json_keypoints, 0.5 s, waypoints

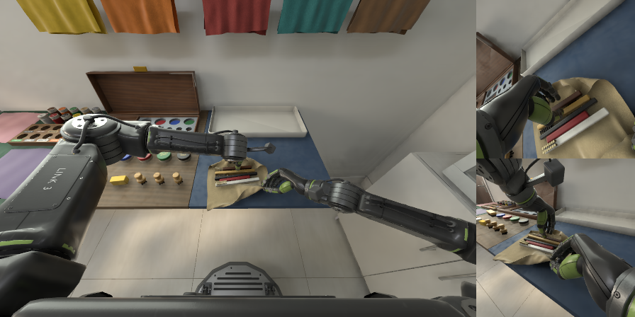R 386 -100 843, -1 68 -73, 95 24 21, 0, tips 16 46 122, 21 58 125, 4 54 124, -12 52 121, -28 55 109. L 493 3 839, -2 1 -100, -100 -6 2, 20, tips 15 -31 124, 21 -64 125, 4 -67 125, -13 -65 121, -27 -68 110. Base. Head 0 49. Camera 100 -1 1325, 66 0 -75, 0 -100 0
{"right": {"points": [387.0, -182.3, 930.5, 376.6, -102.6, 840.8, 395.5, -97.8, 845.1], "thumb": [16.2, 45.6, 121.5], "index": [20.9, 57.7, 124.6], "middle": [4.0, 54.2, 124.0], "ring": [-12.1, 52.3, 121.1], "little": [-28.0, 54.6, 108.9]}, "left": {"points": [494.6, 1.7, 959.3, 472.8, 1.5, 839.7, 512.2, 4.0, 839.0], "thumb": [15.2, -30.8, 123.9], "index": [21.0, -63.6, 125.0], "middle": [4.3, -67.0, 125.1], "ring": [-12.8, -65.2, 121.2], "little": [-27.5, -67.7, 109.7]}, "base": [0.0, 0.0, 0.000], "head": [0.002, 0.850]}

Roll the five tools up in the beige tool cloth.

{"right": {"points": [386.9, -182.3, 930.6, 376.5, -102.6, 840.9, 395.4, -97.8, 845.1], "thumb": [17.1, 53.6, 118.2], "index": [20.4, 49.9, 121.7], "middle": [4.2, 53.1, 123.2], "ring": [-12.1, 52.2, 121.1], "little": [-27.9, 54.5, 108.9]}, "left": {"points": [508.1, 2.2, 954.7, 489.3, 2.0, 834.4, 529.9, 4.6, 834.9], "thumb": [15.2, -28.8, 123.9], "index": [21.0, -65.1, 125.2], "middle": [4.3, -64.4, 125.1], "ring": [-12.8, -65.0, 121.2], "little": [-27.4, -67.5, 109.6]}}
